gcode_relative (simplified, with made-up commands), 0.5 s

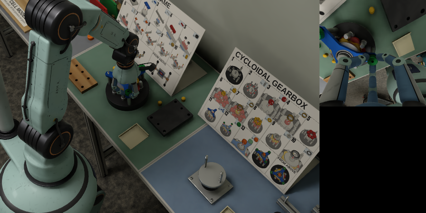R 314 82 107, 0 0 -100, -86 -50 0, 19, tips 0 -18 146, 15 9 147, -16 9 147. Base. Camera -164 -708 1265, 37 46 -81, 78 -62 0

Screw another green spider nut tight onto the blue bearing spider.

G91 G1 X-0.9 Y0.2 Z1.1 A0.0 B0.0 C0.0 S28.1
M100 (thumb) 0.0 -14.2 4.8
M100 (index) 18.7 8.3 7.6
M100 (middle) -17.2 10.0 7.3
